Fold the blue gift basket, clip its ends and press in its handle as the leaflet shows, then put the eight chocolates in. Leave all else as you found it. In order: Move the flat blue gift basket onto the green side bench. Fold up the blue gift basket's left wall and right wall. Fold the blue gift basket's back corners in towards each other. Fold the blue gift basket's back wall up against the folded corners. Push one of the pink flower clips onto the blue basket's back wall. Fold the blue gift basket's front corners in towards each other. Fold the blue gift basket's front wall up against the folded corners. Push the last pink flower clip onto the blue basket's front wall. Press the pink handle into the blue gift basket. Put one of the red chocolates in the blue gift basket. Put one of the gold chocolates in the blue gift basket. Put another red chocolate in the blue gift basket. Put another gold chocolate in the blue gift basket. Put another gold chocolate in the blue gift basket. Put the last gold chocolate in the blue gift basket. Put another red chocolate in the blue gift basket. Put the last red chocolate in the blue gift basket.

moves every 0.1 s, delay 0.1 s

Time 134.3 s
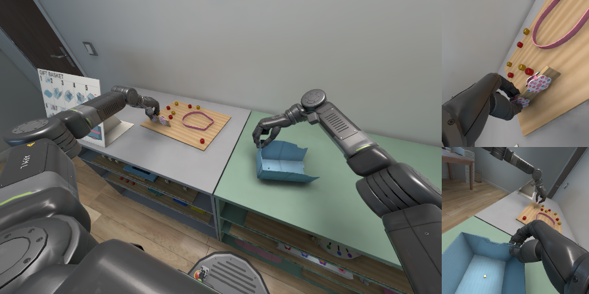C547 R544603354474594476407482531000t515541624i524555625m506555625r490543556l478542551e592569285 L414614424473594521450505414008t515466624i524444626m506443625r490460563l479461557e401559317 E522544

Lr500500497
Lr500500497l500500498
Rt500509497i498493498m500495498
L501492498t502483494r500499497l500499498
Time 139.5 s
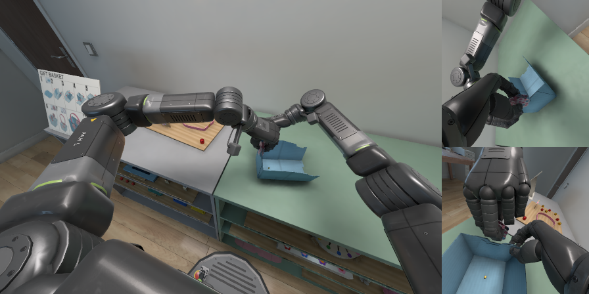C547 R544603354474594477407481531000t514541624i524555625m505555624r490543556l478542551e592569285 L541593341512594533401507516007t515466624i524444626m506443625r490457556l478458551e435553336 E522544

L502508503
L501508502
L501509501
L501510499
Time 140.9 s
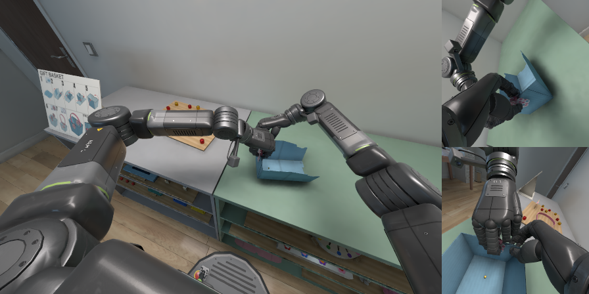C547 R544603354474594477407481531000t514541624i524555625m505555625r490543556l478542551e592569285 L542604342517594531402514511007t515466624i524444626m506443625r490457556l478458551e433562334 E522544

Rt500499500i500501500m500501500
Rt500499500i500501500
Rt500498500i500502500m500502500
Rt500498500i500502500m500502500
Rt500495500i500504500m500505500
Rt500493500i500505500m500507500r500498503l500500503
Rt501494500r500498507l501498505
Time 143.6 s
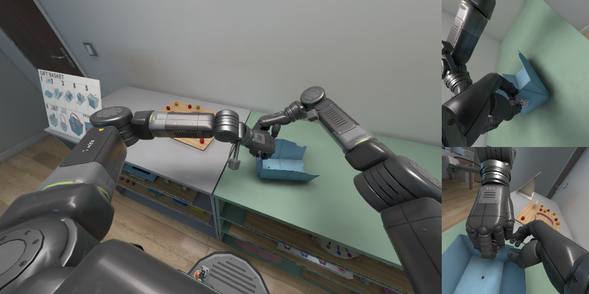C547 R544602356474594477407481531017t515531624i524563626m506563625r490540566l479539560e589566287 L542606343517593532402514511007t513466624i524444626m506443625r490457556l478458551e433562335 E522544

hold
hold
hold
Rt500498500i500502500m500502500 L500503499
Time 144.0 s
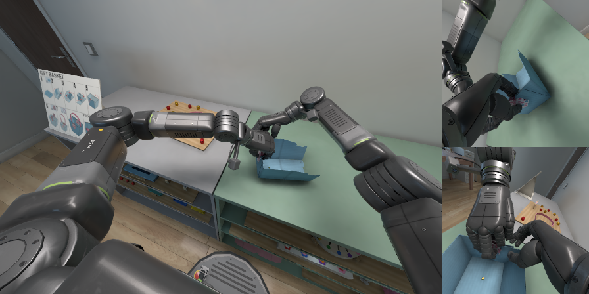C547 R544602356474594477407481531017t515531624i524563626m506563625r490540566l479539560e590566287 L543606343517593532402514511007t514466624i524445626m506443625r490457556l478458551e433562335 E522544

L500500499t503488497i498509497m500506498
Rt500498500i500502500m500502500 Lt501496499i499503499m500502499
Lt499500500i500499500m500499500
Lt499501500i500498500m500498500
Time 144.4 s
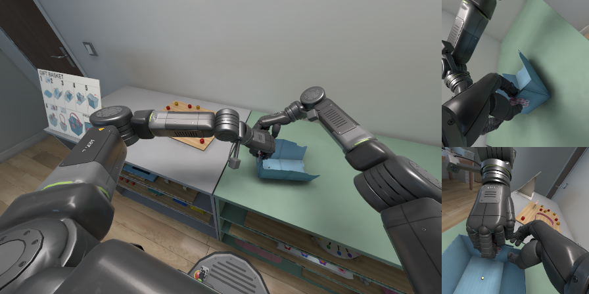C547 R544602356473593476407481531021t515529624i524565626m506565626r490540566l479539560e590566287 L543606342516594531402513511009t514467624i524444626m507443625r490457556l478458551e433562335 E522544

Lt500501500i500498500m500498500
Lt500502500i500498500m500497500
Lt501505500i500493500m500494500r500501501l500501501
Lt501509500i499489499m500491500r500501502
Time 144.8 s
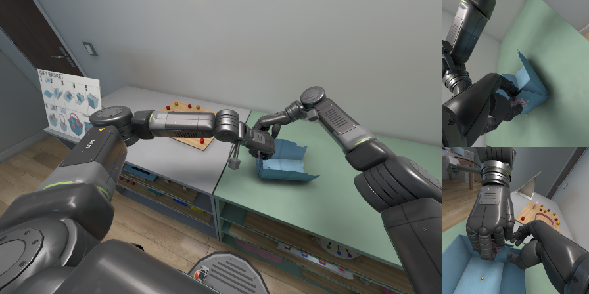C547 R544602356474594477407481531021t515528624i524565626m506565626r490540566l479539560e590566287 L542606342516594531401513511014t513469624i524441626m506440625r490457556l478458551e433562334 E522544

Lt501506500r500502506l501502505
Lt501502500i500495499r500501504l501501503
Li500499500r500501507l501501506
Ll500501504
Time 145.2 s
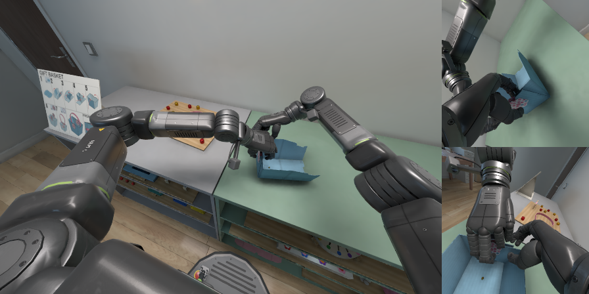C547 R544602356474594477407481531021t515528624i524565626m506565626r490540566l479539560e590566287 L542606342516594531402513511029t514476624i524432625m507432625r490459560l478460555e433562335 E522544

R501498499 L501497499r500501504l500501504
R501492501 L500488497
R502484503 L499478496r500500501
R503474506 L499472495
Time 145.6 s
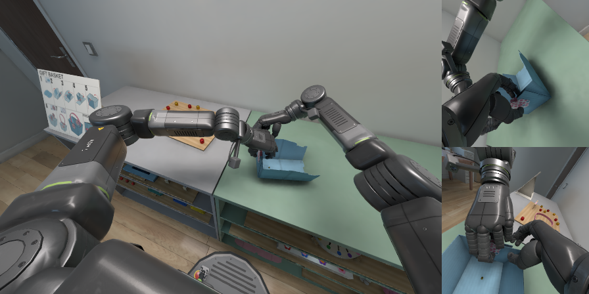C547 R544600356473593476407481531021t515528624i524565626m506565626r490540566l479539560e589565287 L542604342516594531401513511028t515475624i524432625m507432625r490460565l478461559e433562335 E522544

R506469507501501500500 L499473495
R513476503502508500500 L500482496
R522488497503515500500 L500493498
R529496491504520500500e557514467
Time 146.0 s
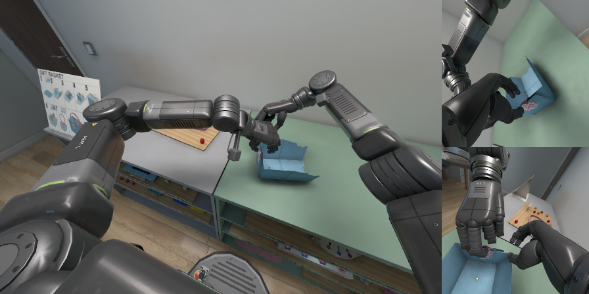C547 R548591359472594480409481537022t515528624i524565626m506565626r490540566l479539560e589559288 L542595341516594531402513511028t515475624i524432625m507432625r490460566l478461559e434557335 E522544

R532495486506524500500e561512458
R534496480507528499500e562510450 L500497501500497500500t500497500i500503500m500503500
R532497476507529499500e555506446 L499490509499486502500t501496499i500502499m500502499
R529498472506529498500 L501483517497475503500t501490498i499504499m500504499r500500498l501500498
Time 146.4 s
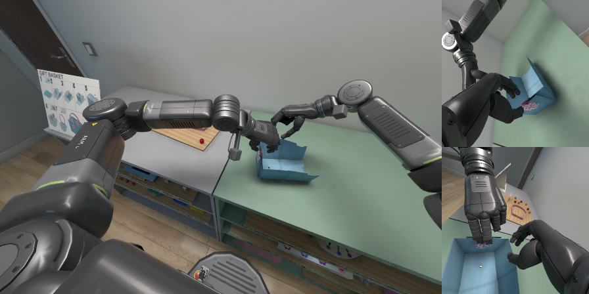C547 R560590354470595498427478564022t515528624i524565626m506565626r490540566l479539560e612564271 L542595342515594531401513508026t515474624i524433625m507433625r490460566l478461559e433557335 E522544

R526498469506529497500 L507481523496469504500t500499500i500501500m500501500r500501500l501500500
R523501467505528497500 L514487524496468504500t500495499i500503500m500503499r500500499l500500499
R518502465505528496500 L520491523496467503500t499503501i501499501m500499501r500500501l500500501e548487506
R511504463504528496500 L524495520496468503500e551488504
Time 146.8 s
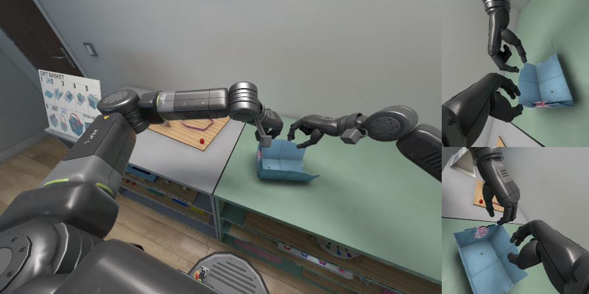C547 R570590344476596515453475584022t515528624i524565626m506565626r490540566l479539560e629563249 L544590350499596529404508472019t515469623i523435625m507435625r490460565l479461559e443553338 E522544

R503505461504529495500 L527499518496468502500e556490500
R496507461504529495500 L528501515495468502500
R487507465503529494500 L529502512495468501500
R482509470503527494500 L529506509495468500500t500501500
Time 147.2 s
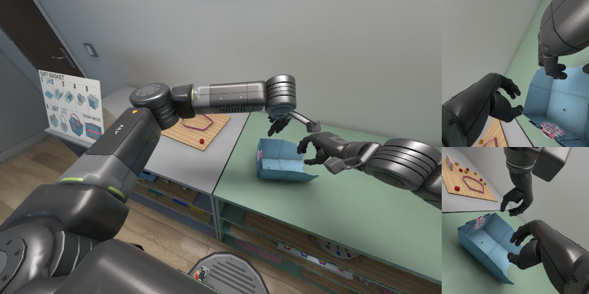C547 R573593328493596529491471595022t515528624i524565626m506565626r490540566l479539560e634562236 L555589358483597516430500428022t515471624i524435626m507434625r490460566l479461559e464549338 E522544

R486504483502517496500 L529508507496468499500
L528509504496468499500
R498499499499502500500 L529509499495468499500
L526509496496471498500
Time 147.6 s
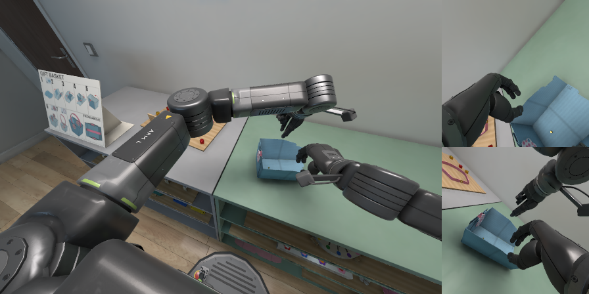C547 R569595322503595531510469595022t515528624i524565626m506565626r490540566l479539560e632567241 L567593359480598501469494405022t515472624i524434626m507434625r490460566l479461559e487549331 E522544

L515505496498482499500
L504501498
hold
hold
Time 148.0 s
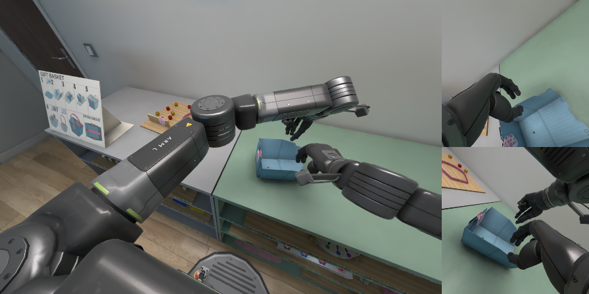C547 R569595322503595531510469595022t515528624i524565626m506565626r490540566l479539560e631567242 L573595358481598493490491401022t515472624i524434626m507434625r490460566l479461559e500550323 E522544

L498499500500500499500
hold
R500500499 L499501499
R498506500 L499506499501501500500
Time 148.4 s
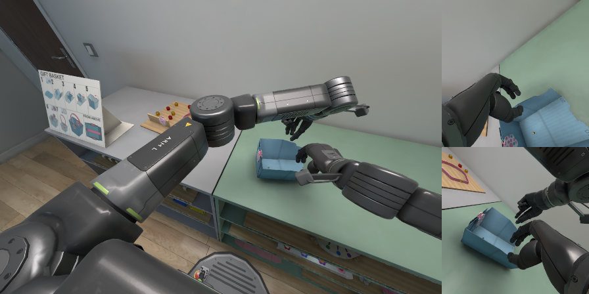C547 R569595322503595530510469595022t515528624i524565626m506565626r490540566l479539560e632567242 L573595358482598493490491401022t515472624i524434626m507434625r490460566l479461559e500551323 E522544

R497512500501501499500 L499512499501502500500e499504501
R497516500 L499516499
R498517499500501500500 L499516499
R499516499 L499515499
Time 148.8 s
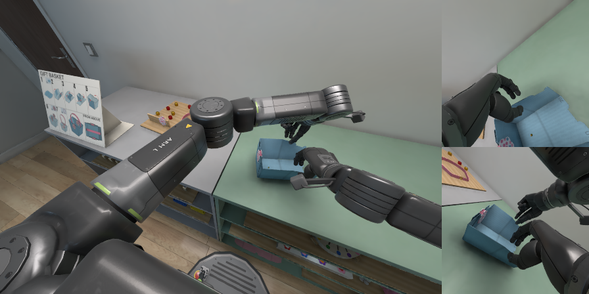C547 R568600322504595531511469594022t515528624i524565626m506565626r490540566l479539560e631569242 L573600358482598494488492401022t515472624i524434626m507434625r490460566l479461559e500552324 E522544

R499513499 L499513499
R499507500 L498508499
hold
hold
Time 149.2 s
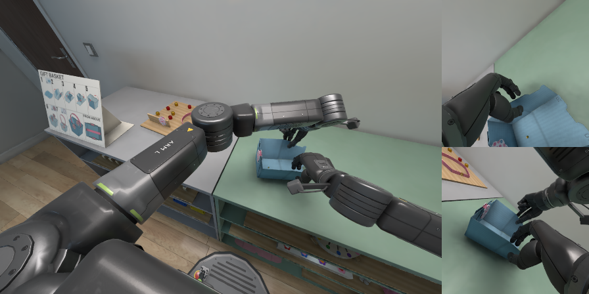C547 R568605322504595531511469594022t515528624i524565626m506565626r490540566l479539560e630572241 L573605358482598495488492401022t515472624i524434626m507434625r490460566l479461559e500555324 E522544

Rt500503500i500496500m500496500 Lt500497500i500504500m500504500
Rt500505500i500494500m500495500 Lt500496500i500506500m500505500
Rt500505500m500494500 Li500506500m500506500
Rt500504500i500494500m500494500 Lt500496501i500506500m500506500
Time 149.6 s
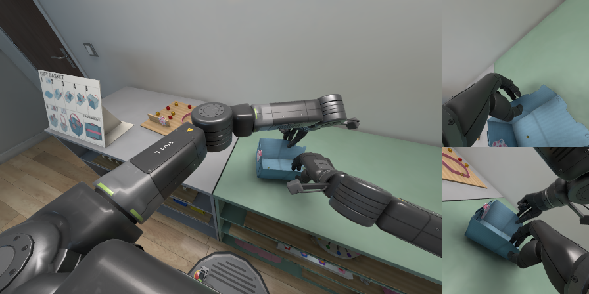C547 R568605322504595531511469594014t515532624i524561626m506561626r490540566l479539560e630573241 L573605358482598494488492401015t515469624i524439626m507438626r490460566l479461559e499555324 E522544

Rt500504500i500494500m500494500 Li500506500m500506500
Rt500504500i500494500m500494500 Lt500496500i499506500m500506500
Rt500504500i500494499m500494499 Lt500494500i499507500m500506500
Rt500504500 Lt500493499m500505499
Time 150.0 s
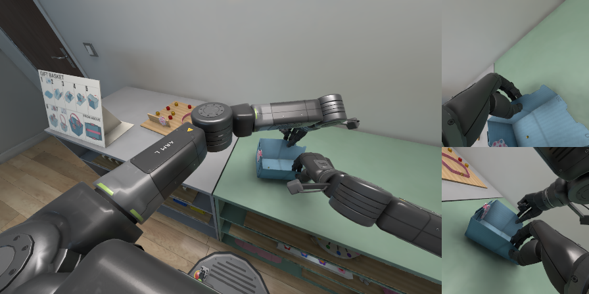C547 R568605322504595531511469594003t515536624i524554626m506554626r490540566l479539560e631572241 L573605358482598494488492401005t515465625i524446626m507445626r490460566l479461559e499555324 E522544

Rt500504500i500497500m500497500
Rt500505498i499497499m500498499 Lt501494498i499505498m499503498
Rt502516494i497492497m499493496r500501498l500500498 Lt502484494i498510496m499508496r500500498l500499498
Rt503525488i496488494m499488493r500500497 Lt503474488i496514494m499513493r500500497l501500497
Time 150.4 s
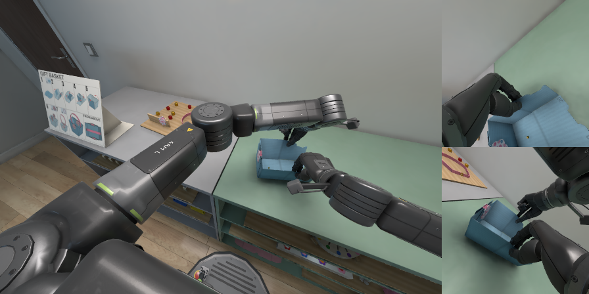C547 R568605322504595531511469594000t515538625i524552626m506552626r490540566l479539560e631572241 L573605358482598494488492401000t515462625i524449626m507448625r490460566l479461559e499555324 E522544

Rt503526488i497487494m499488493l501500497 Lt503472487i496514494m499513493l501500497
Rt503526488i497486494m498487493r500500497 Li496515493r500500497l501500498
Ri497487494r500500497l501501497 Lr500500497l500500498
R498499499 Ll500500498
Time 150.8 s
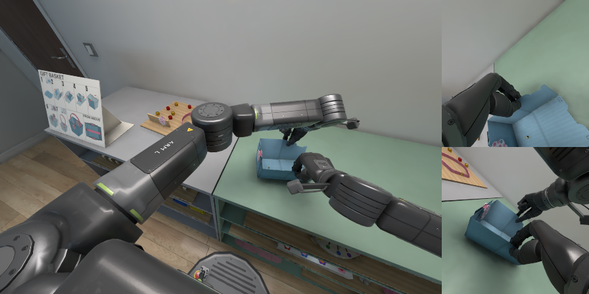C547 R568605322504595531511469594000t515540624i524550625m507551625r490540562l480539557e630572241 L573605358482598494488492401000t514460624i523450625m503449625r490460562l479461556e499555324 E522544

R497499499r500500497l500500498 L497498500i496514494m502513493r500500497l500500498
Rl500500498
Lr500499497l500499498
Rt504526488r499501498l500501498
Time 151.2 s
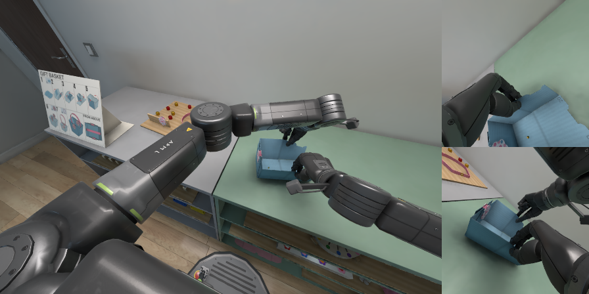C547 R568605322504595531511469594000t515540624i525550625m505551625r491540559l479539554e630573241 L573605358482598494488492401000t514461624i524450626m505449625r490460559l479461554e499555324 E522544

R499498500
Lr499499499l500499499
R497497498500502500500r500501499l500501499 L500497498500502500500
R493494495500506500500 L502494494499506500500
R490492492500507499500 L502492491499512499500r500499499l500499499
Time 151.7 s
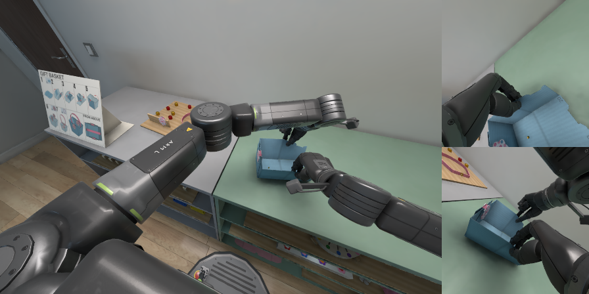C547 R568604322504595531512469594000t515540624i525550625m505551625r490541557l479541552e630573242 L573605358482598495487492401000t514461624i524451625m505449625r490459557l478459552e499555324 E522544

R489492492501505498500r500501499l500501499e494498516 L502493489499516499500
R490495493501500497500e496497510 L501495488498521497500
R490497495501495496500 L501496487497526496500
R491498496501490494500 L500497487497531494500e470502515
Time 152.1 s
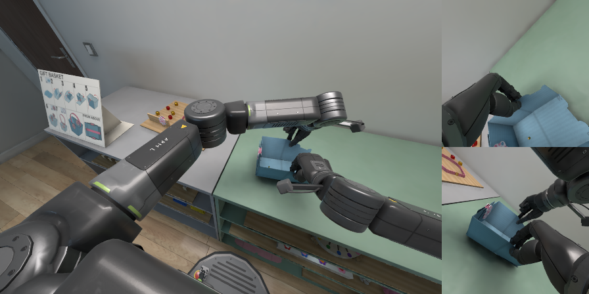C547 R564602319508595531517468593000t515540624i525550625m505550625r490542556l478542551e628572247 L574602354482598497467491406000t514461624i524450626m505450625r490458556l478458551e495555327 E522544

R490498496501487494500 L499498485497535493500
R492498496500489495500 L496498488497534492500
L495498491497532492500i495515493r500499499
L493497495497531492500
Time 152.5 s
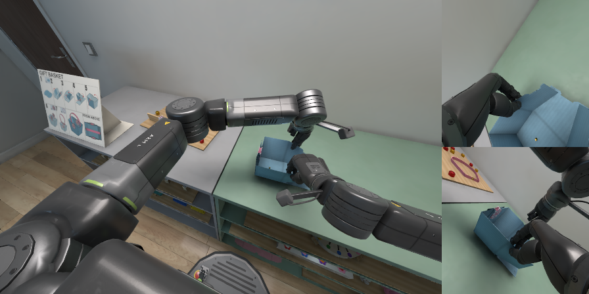C547 R561601318510594534501466594000t516540624i525551625m505550625r490542556l478542551e629571247 L574601349490599499428492431000t514460624i524450626m505450625r490458556l478458551e482557333 E522544

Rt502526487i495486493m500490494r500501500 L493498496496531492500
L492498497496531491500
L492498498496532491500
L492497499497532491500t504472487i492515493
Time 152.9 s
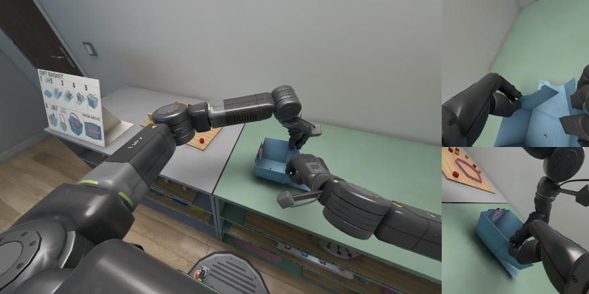C547 R561601318510594533500466594000t518539624i528550625m508549624r490543556l478542551e629571246 L573601347500600496405499468000t514461624i527451625m505450625r490457556l478458551e472562335 E522544

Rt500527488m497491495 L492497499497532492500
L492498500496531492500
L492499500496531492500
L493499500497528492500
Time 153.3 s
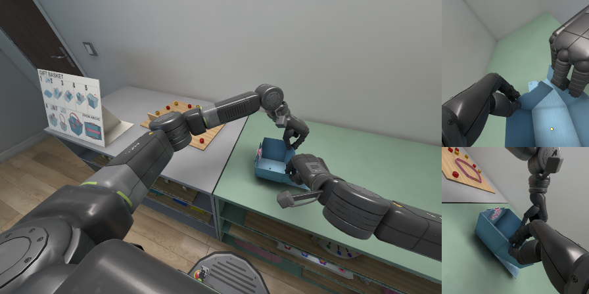C547 R561601318510594533500466594000t517539624i527550625m507549624r490543556l478542551e629571246 L570600346509599489401510511000t514460624i522448626m505451625r490457556l478458551e469569335 E522544

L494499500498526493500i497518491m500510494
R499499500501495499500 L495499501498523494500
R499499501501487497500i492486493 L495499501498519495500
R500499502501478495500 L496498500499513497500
